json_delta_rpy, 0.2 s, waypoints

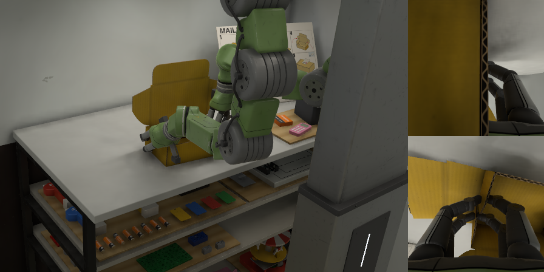R 465 -103 37, 2 1 -100, -11 99 1, 0, tips 18 5 141, 18 18 145, -18 6 141, -18 -8 141. L 526 120 31, 76 -8 -64, 10 99 0, 5, tips 18 8 145, 18 -13 144, -18 -14 146, -18 7 145. Base. Camera -706 965 826, 68 -58 -45, -62 -78 8

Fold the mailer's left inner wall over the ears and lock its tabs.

{"right": {"position": {"x": 2.2, "y": -0.3, "z": -0.8}, "rotation": {"roll": -0.1, "pitch": 0.1, "yaw": 0.1}, "thumb": {"thumb_x": -0.7, "thumb_y": 12.3, "thumb_z": -8.7}, "index": {"index_x": 0.0, "index_y": -18.6, "index_z": -6.9}, "middle": {"middle_x": 0.0, "middle_y": -11.5, "middle_z": -5.8}, "ring": {"ring_x": 0.0, "ring_y": 13.0, "ring_z": -6.3}}, "left": {"position": {"x": -3.0, "y": 2.5, "z": -9.9}, "rotation": {"roll": -0.1, "pitch": -2.3, "yaw": 0.3}, "grip": 0.06, "thumb": {"thumb_x": 0.0, "thumb_y": 0.3, "thumb_z": -0.4}, "index": {"index_x": 0.0, "index_y": -2.0, "index_z": 0.0}, "middle": {"middle_x": 0.0, "middle_y": -0.5, "middle_z": -0.2}, "ring": {"ring_x": 0.0, "ring_y": 0.3, "ring_z": -0.3}}, "base": {"forward": -0.2, "left": -0.2, "turn_left": -0.1}}
